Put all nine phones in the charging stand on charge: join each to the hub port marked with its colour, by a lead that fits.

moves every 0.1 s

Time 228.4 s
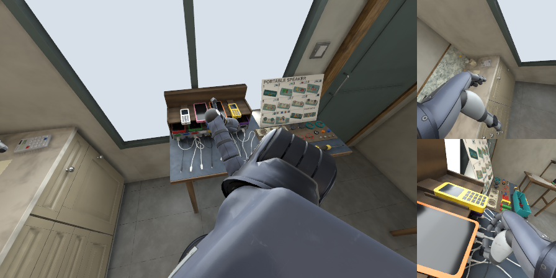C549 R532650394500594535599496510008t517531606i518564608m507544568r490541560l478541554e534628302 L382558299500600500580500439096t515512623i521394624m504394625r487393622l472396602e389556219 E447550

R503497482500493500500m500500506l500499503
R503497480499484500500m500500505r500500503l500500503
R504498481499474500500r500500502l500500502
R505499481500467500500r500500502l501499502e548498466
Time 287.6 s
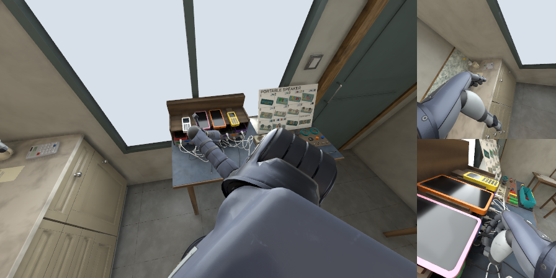C549 R508670391496591541598496518003t518534606i519558608m507545563r490543556l478542551e532628302 L382558299500600500580500439096t515512623i521394624m504394625r487393622l472396602e389556219 E447550

R500501498505502501500m500499506r500499504l500499503
R500500499m500500506r500497504l501497504
Rm499500506r500499506l501499505
Ri499500500m499500505r500500504
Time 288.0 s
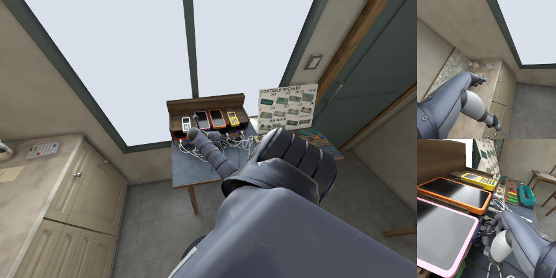C549 R508670391496590544599496517002t518534606i519560608m506544571r490540562l478539556e532629301 L382558299500600500580500439096t515512623i521394624m504394625r487393622l472396602e389556219 E447550

Rt500504501i500496501m500499504r500500505l500500504
hold
R500500500501501500500t500499501i501495500m500500501
Rt500502498i501495497
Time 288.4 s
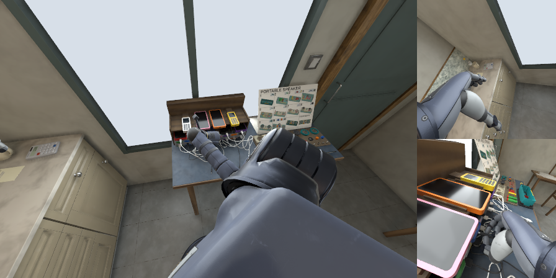C549 R508670391496590544599496516000t518536607i519557609m506543574r490540566l478539559e532629301 L382558299500600500580500439096t515512623i521394624m504394625r487393622l472396602e389556219 E447550

Rt501512492i502488491m500500498r500500498l501501498
R500500501t503521485i504482485m500500497r500500497
Rt503523484i503480484m500500497r500500497l501501497
R499499502500502500500i503479484m500500497r500500497e499498506
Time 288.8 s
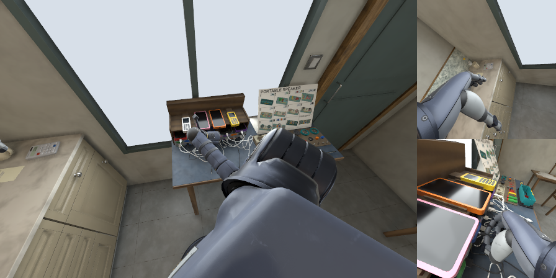C549 R508670391497590544599496515000t517538605i519555607m506543571r490540563l479540557e531629301 L382558299500600500580500439096t515512623i521394624m504394625r487393622l472396602e389556219 E447550

R499499503500503500500m500500497r500500497l500500498
R499499504500503500500m500500497r500500497l500500498
R498499506500504500500m500500497r500500497l500500498
R498500508500505500500
